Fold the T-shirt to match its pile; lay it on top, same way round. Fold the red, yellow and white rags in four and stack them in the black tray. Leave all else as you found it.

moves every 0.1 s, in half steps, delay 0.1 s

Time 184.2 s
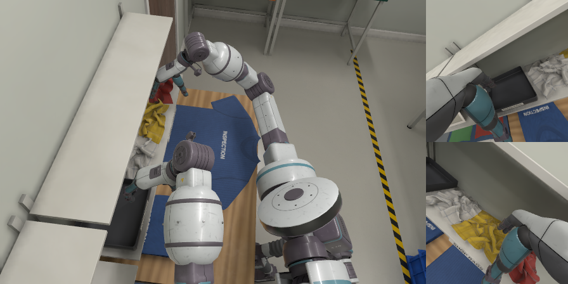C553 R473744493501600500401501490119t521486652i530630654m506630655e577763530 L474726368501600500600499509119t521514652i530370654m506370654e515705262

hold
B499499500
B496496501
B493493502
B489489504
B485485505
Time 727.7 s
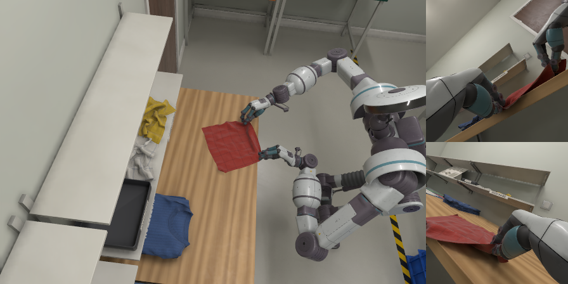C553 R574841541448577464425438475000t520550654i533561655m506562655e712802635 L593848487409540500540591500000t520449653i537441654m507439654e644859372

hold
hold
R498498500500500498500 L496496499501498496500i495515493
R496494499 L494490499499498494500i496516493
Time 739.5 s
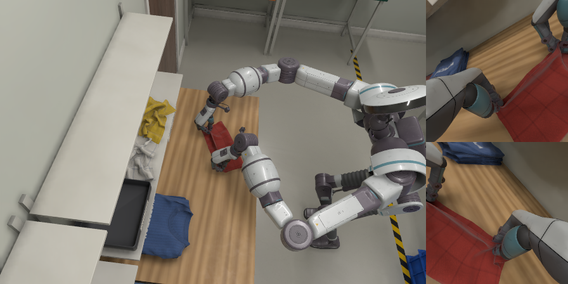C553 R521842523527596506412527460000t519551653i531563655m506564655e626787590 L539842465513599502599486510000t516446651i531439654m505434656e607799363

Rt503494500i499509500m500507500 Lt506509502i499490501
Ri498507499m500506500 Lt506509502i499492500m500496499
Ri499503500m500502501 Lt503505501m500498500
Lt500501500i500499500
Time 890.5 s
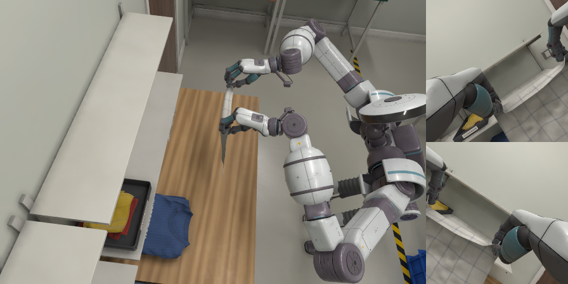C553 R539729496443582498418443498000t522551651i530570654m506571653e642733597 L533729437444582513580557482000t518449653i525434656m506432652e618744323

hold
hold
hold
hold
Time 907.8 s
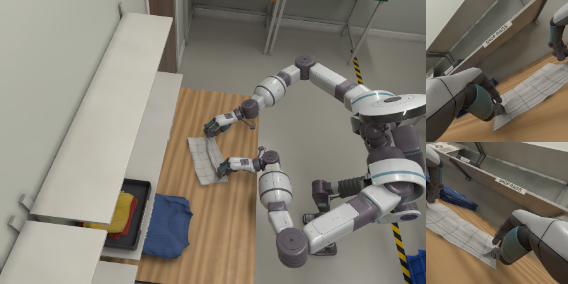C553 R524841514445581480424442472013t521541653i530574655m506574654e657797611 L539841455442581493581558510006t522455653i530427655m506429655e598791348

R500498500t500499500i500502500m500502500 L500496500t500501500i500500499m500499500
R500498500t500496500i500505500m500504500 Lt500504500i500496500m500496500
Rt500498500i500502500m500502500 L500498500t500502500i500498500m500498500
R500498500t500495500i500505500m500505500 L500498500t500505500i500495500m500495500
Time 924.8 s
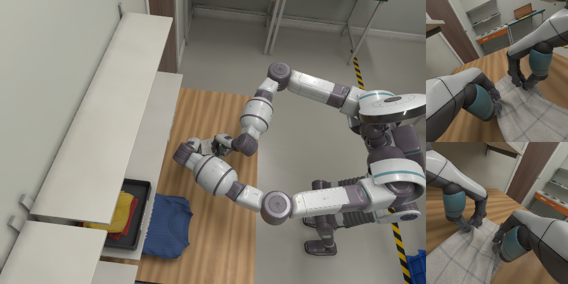C553 R533838484480598498456493590000t523554650i530572654m506568653e607774562 L508839478519598507503506400000t523448651i530429654m506428653e586785385

R508466500502496500500 L509464496502494498500
R508464502502494500500 L509464496502494500500
R510466502502492500500e505474507 L512466494502494500500
R510466500502492500500e506460510 L512466492504492501500
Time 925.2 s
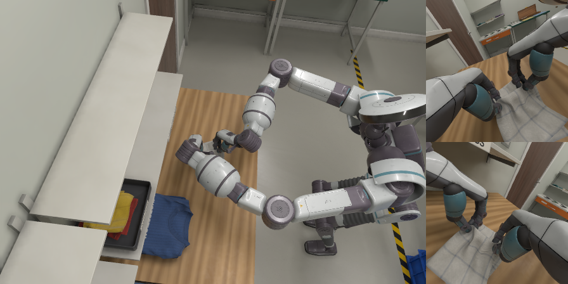C553 R535831484479598498453492588000t523554650i530572654m506568652e607770564 L510831477518598509507508401000t523448651i530429654m506428653e586782379

R510468500502494500500e506452508 L512470492504492501500
R510472500502494498500e505456503 L510474490504492501500
R506480499502494498500e505474505 L509480496
R504488501502496500500e502488500 L505488497502496500500
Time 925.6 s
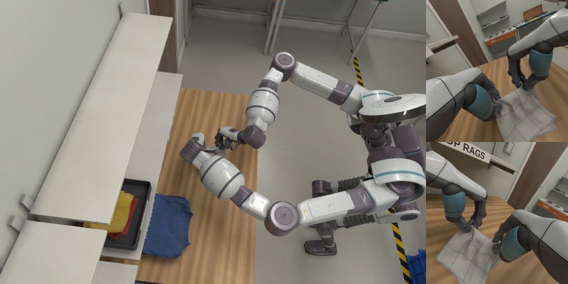C553 R537824484479598499448490585000t523554650i530572654m506568652e609760565 L513824475516598512513510401000t523448651i530429654m506428653e588780371

R502494500 L502494500
hold
hold
hold
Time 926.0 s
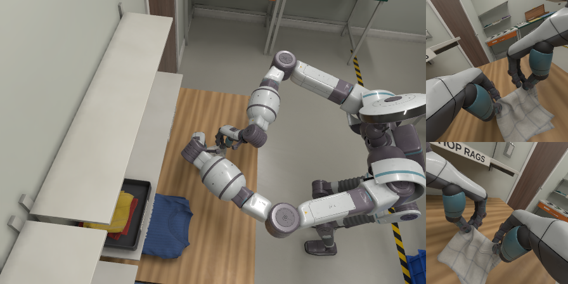C553 R537823484479598499447489584000t523554650i530572654m506568652e609759565 L513823476516598513514511402000t523448651i530429654m506428653e588779370

hold
R502492500500496500500 L505492497500498500500
R506484499502494500500 L508482494500494500500
R511472498502492500500 L510470490502492500500
R513462499502490500500 L513464489504490501500e511478461
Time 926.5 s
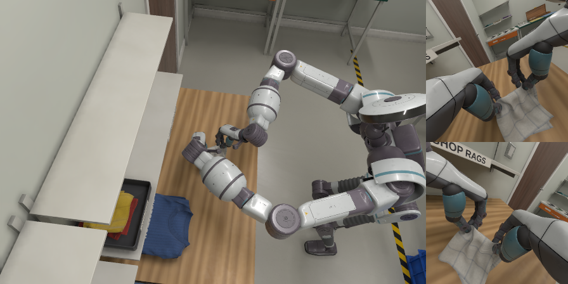C553 R538821484479598499445489583000t523554650i530572654m506568652e610757567 L514821475516598513517511402000t523448651i530429654m506428653e589778366

R512454501504486501500e513472515 L517458487504486501500
R514452501503484503500e516466518 L520452486504484501500
R515450499503484503500e516464518 L520448484506486501500
R513452499504484501500 L518452484506486501500
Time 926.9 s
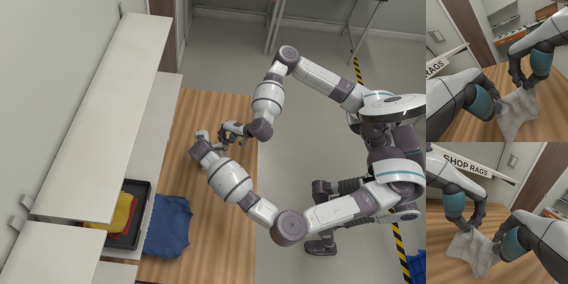C553 R541811484477597499436486576000t523554650i530572654m506568652e613750570 L517811472513598518527514405000t523448651i530429654m506428653e593772356

R508452500503484503500 L516454485504484501500t501484494
R506456501503484503500 L515456487504484501500
R504458501503482503500 L515458489506486501500m500505498
R502458502503482503500e520478521 L515458489506486501500t501483493
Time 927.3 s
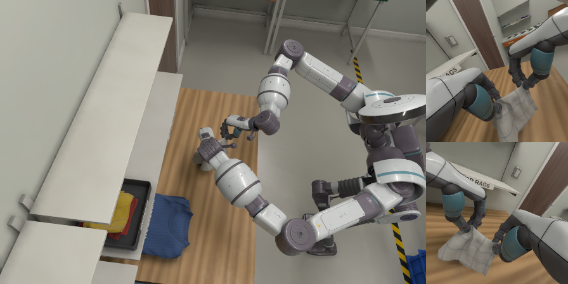C553 R542801484476597499428483567000t523554650i530572654m506568652e617746574 L521801469510597522537517409000t523448651i531429654m506428653e597768348

R500460502502482502500e520476519 L515462487504486501500i499515494
R500462502501482504500e522480521 L515462487503486503500
R502466502503482505500 L513464489505484503500
R502466502503482505500 L513468489506484501500
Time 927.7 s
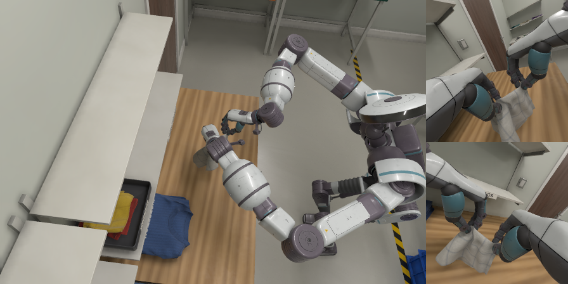C553 R542793484474596498421480558000t523554650i530572654m506568652e620742578 L523793467506596526545520413000t523448651i531429654m506429653e600764343

R500466502501482504500 L511466488505486503500e521472470
R501468504501482504500 L512466490503486503500e521472472
R501464504503482505500 L512466490503486503500e517476477
R501464504503482505500 L512468490503486503500
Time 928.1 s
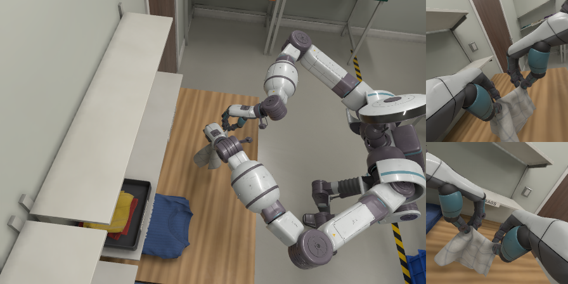C553 R542785485471596496414476544000t523554650i530572654m506567652e626740583 L526785465500595530556525421000t522448651i531429654m506428653e605758336

R500464502501482506500 L510464490505486503500
R500466502501482506500 L512466490505484503500
R500462502501482504500e524490522 L510462492503484503500
R500460502501480504500e526488522 L510458492503486505500
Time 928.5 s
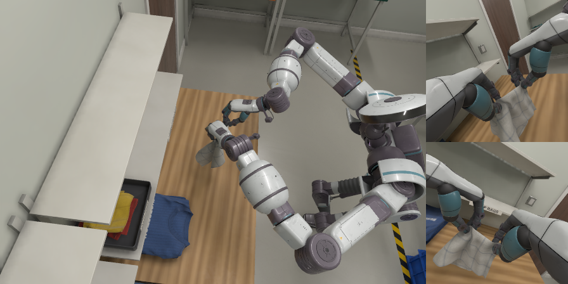C553 R542777485468594493410471532000t522554650i530572654m506567652e630738588 L528777463494594533564529428000t522448651i531429654m506428653e609754331

R499458504501482506500 L512458492503486505500
R500456502501482506500 L510456494503486505500
R498456502501482506500t502516494 L510454494503486503500
R495454503501482506500 L508452494503486505500e514470491
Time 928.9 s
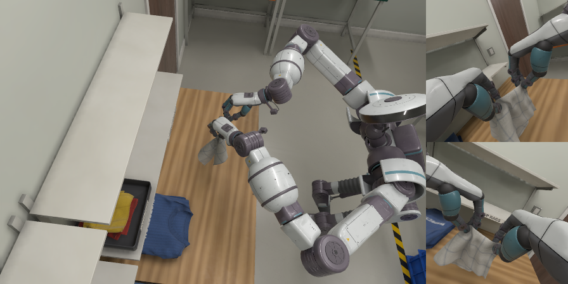C553 R542768485465593490407467519000t522554650i530572654m506567652e635737592 L530768462488593534570533436000t522448651i531429654m506428653e611749329

R494450501501482506500e520488513 L510452494503486505500
R494448501501482506500 L510448494503484505500
R494448501501482506500 L510448494503484507500
R491448502501482506500 L507448495503486507500
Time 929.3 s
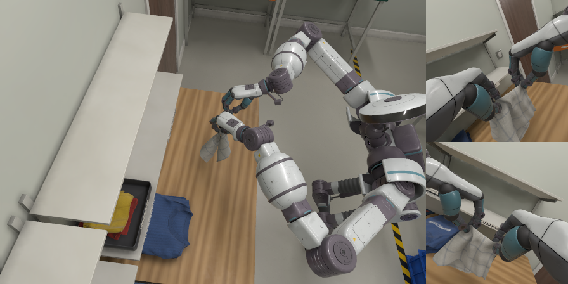C553 R540758485463592486407464508000t522555651i530572654m506568652e638735594 L532758460482592535575536444000t522448651i531429654m506428653e614744328

R489446502501482506500e515490507 L507446497503486507500
R489446502501482506500 L509446498503486507500e510470500
R491448502501484506500 L509448498503488507500
R493454503499486506500 L507452497501490504500
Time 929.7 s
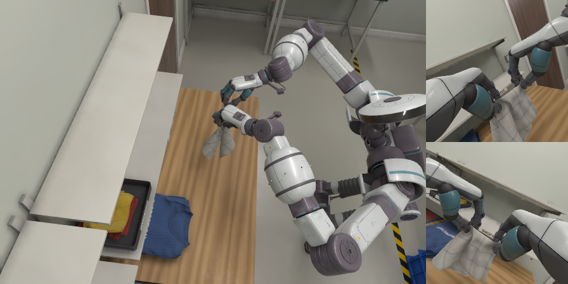C553 R538745485461590481409459493000t522555651i530572654m506568652e641733596 L533745459473590534579541454000t522448651i531429654m506428653e616737328

R494466501499490504500 L503468497502492502500
R494478501499494504500 L500478498502494502500
L500488498500496502500
R498498500
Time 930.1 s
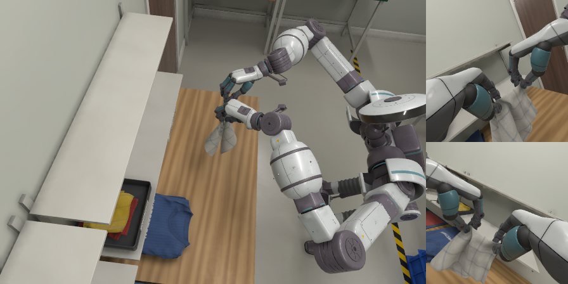C553 R537738485459589478411456488000t522555651i530572654m506568652e641733596 L534739459469589534580543459000t522448651i531429654m506428653e616735328

hold
hold
R500500500
hold
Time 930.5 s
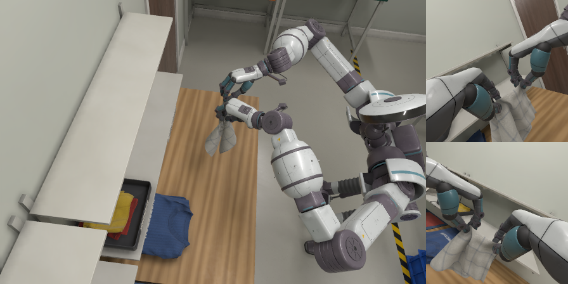C553 R536738485459589478411456488000t522555651i530572654m506568652e641733596 L534738459469589533580544459000t522448651i531429654m506428653e616735328

hold
L500500500
hold
hold
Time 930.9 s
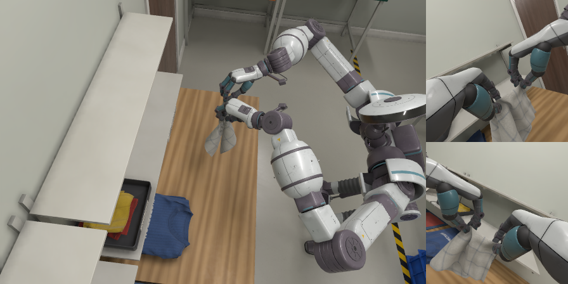C553 R536738485459589478411456488000t522555651i530572654m506568652e641733596 L534738459469589533580544459000t522448651i531429654m506428653e616735328

hold
hold
hold
hold
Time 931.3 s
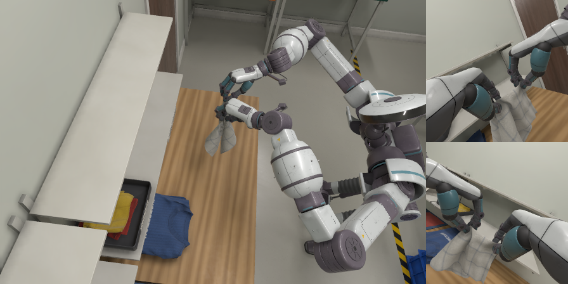C553 R536738485459589478411456488000t522555651i530572654m506568652e641733596 L534738459469589533580544459000t522448651i531429654m506428653e616735328

hold
hold
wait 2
B498500500
B488500500
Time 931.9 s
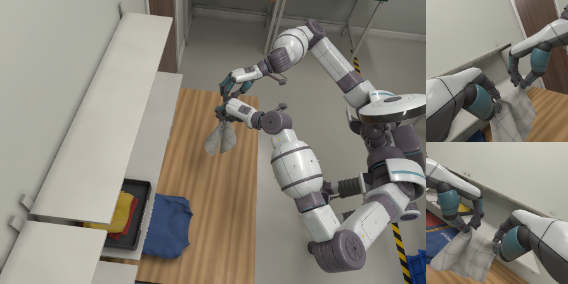C553 R536738485459589478411456488000t522555651i530572654m506568652e641733596 L534738459469589533580544459000t522448651i531429654m506428653e616735328

B473500500
B459500500
R517488498502498502500 L517488498502500502500 B448500499
B442500499
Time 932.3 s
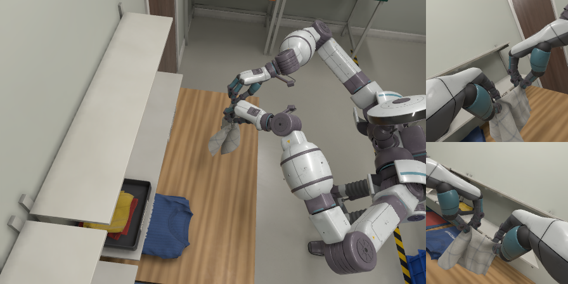C553 R548739484460589478411456487000t522555651i530572654m506568652e651733595 L546739458469589533580543459000t522448651i531429654m506428653e626735327

R504498501 B442500499
B447500500
B456500500
B469500500
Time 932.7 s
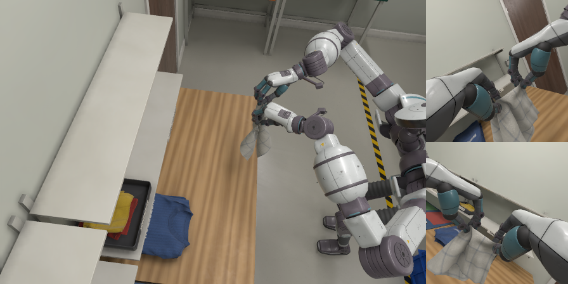C553 R574738482459589479411456487000t522555651i530572654m506568652e676733593 L571738456468589534580544459000t522448651i531429654m506428653e651735325

B484500500
hold
hold
hold
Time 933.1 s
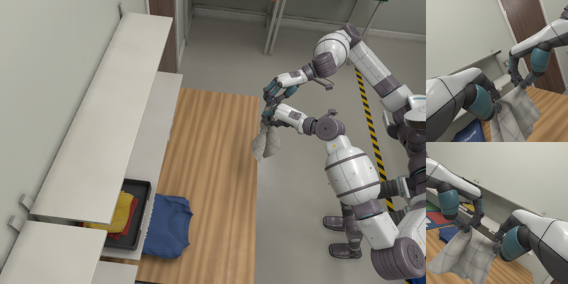C553 R580738481459589479411456487000t522555651i530572654m506568652e685733592 L577739455468589534580544459000t522448651i531429654m506428653e659735324

hold
hold
hold
hold
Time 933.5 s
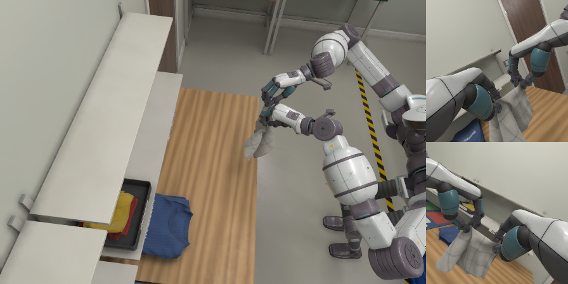C553 R580738481459589478411456487000t522555651i530572654m506568652e684733592 L577738455468589534580544459000t522448651i531429654m506428653e659735324

hold
hold
hold
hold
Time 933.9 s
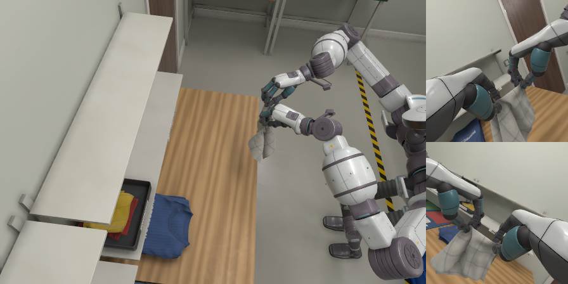C553 R579738481459589479411456487000t522555651i530572654m506568652e684733592 L577739455469589534580544459000t522448651i531429654m506428653e659735324

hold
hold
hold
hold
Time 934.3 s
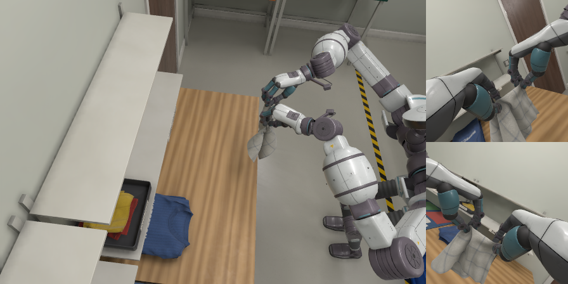C553 R580738481459589479411456487000t522555651i530572654m506568652e685733592 L577738455469589534580544459000t522448651i531429654m506428653e659735324

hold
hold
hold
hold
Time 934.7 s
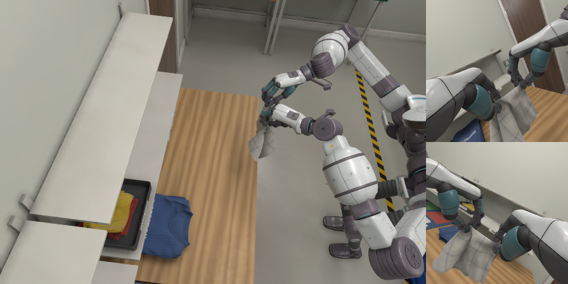C553 R580738481459589479411456487000t522555651i530572654m506568652e685733592 L577738455469589534580544459000t522448651i531429654m506428653e659735324

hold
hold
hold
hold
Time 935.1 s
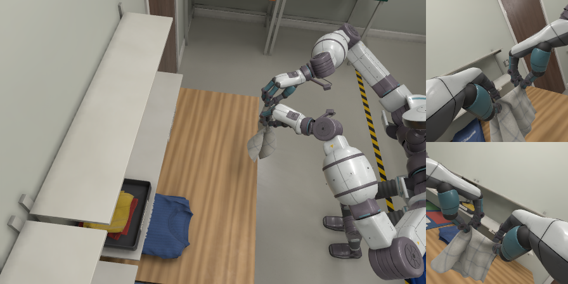C553 R580738481459589479411456487000t522555651i530572654m506568652e685733592 L577738455469589534580544459000t522448651i531429654m506428653e659735324

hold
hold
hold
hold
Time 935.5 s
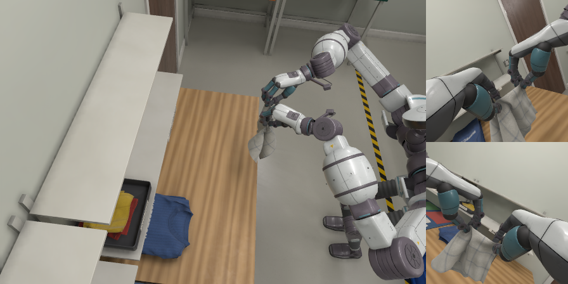C553 R580738481459589479411456487000t522555651i530572654m506568652e685733592 L577738455469589534580544459000t522448651i531429654m506428653e659735324

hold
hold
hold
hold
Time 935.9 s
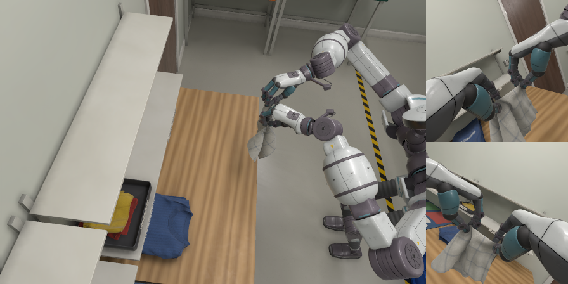C553 R580738481459589479411456487000t522555651i530572654m506568652e685733592 L577738455469589534580544459000t522448651i531429654m506428653e659735324

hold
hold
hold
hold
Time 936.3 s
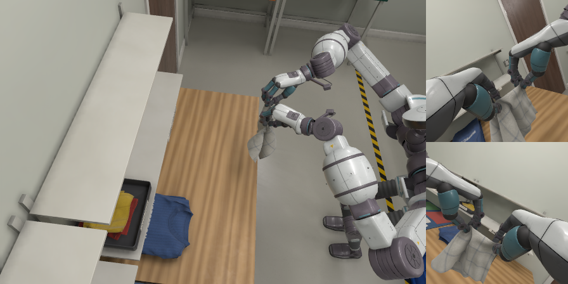C553 R580738481459589479411456487000t522555651i530572654m506568652e685733592 L577738455469589534580544459000t522448651i531429654m506428653e659735324

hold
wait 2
R500504498500504498500 L498504500500502500500
R500508498500506498500 L494508499498506498500
R501514494499510496500 L491514496497510495500
